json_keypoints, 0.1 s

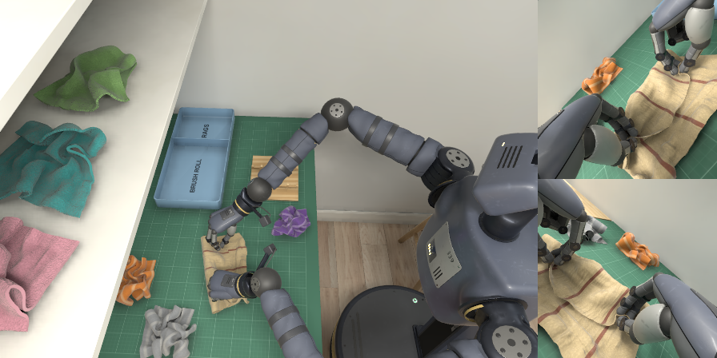R 687 -128 799, 17 22 -96, 89 39 24, 0, tips 16 41 123, 24 55 125, 6 54 125, -10 42 58, -21 41 52. L 657 21 803, 14 -4 -99, -95 27 -14, 0, tips 15 -41 123, 23 -54 124, 6 -53 124, -10 -42 57, -22 -41 52. Base. Camera 513 447 1840, 3 -63 -78, -100 -4 0
{"right": {"points": [667.2, -154.2, 914.5, 678.4, -131.6, 796.8, 696.1, -123.8, 801.6], "thumb": [16.1, 41.4, 123.4], "index": [23.8, 54.6, 124.6], "middle": [6.4, 53.5, 124.5], "ring": [-9.9, 41.8, 57.7], "little": [-21.2, 41.3, 52.2]}, "left": {"points": [640.5, 25.0, 921.9, 647.5, 23.3, 801.7, 666.5, 17.9, 804.5], "thumb": [15.4, -41.4, 123.1], "index": [23.3, -54.4, 124.3], "middle": [6.4, -53.1, 123.7], "ring": [-9.8, -42.1, 57.2], "little": [-21.7, -41.4, 52.1]}, "base": [0.0, 0.0, 0.000]}

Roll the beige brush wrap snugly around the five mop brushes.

{"right": {"points": [655.5, -155.9, 909.7, 677.0, -130.2, 794.1, 694.5, -122.7, 800.8], "thumb": [16.0, 44.4, 122.2], "index": [23.1, 53.9, 124.6], "middle": [6.4, 51.5, 123.5], "ring": [-9.9, 42.8, 57.0], "little": [-20.8, 41.3, 52.0]}, "left": {"points": [627.8, 27.6, 918.5, 647.3, 22.6, 799.7, 666.5, 17.5, 804.8], "thumb": [15.4, -44.1, 122.1], "index": [22.9, -54.0, 124.5], "middle": [6.4, -53.5, 124.3], "ring": [-9.9, -42.0, 57.3], "little": [-21.4, -41.5, 52.1]}}
